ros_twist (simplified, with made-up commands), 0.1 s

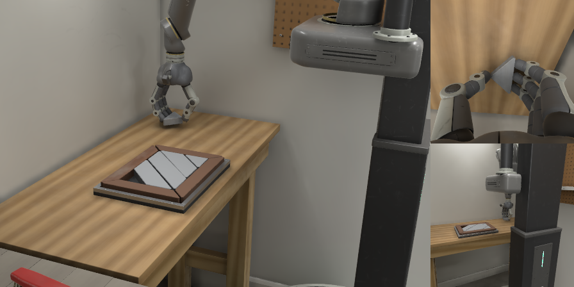R 628 -249 43, 0 0 -100, 100 6 0, 46, tips 0 -37 176, 30 32 178, 0 32 178, -30 32 178. Camera -153 1428 639, 33 -87 -35, -93 -36 3

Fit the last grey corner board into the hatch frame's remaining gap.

twist: {linear: {x: -0.003, y: 0.000, z: 0.107}, angular: {x: 0.00, y: 0.00, z: 0.00}}
gripper: {position: 0.030}
thumb: {thumb_x: 0.000, thumb_y: 0.000, thumb_z: 0.000}
index: {index_x: 0.000, index_y: -0.004, index_z: 0.010}
middle: {middle_x: 0.000, middle_y: 0.000, middle_z: 0.000}
ring: {ring_x: 0.000, ring_y: 0.000, ring_z: 0.000}
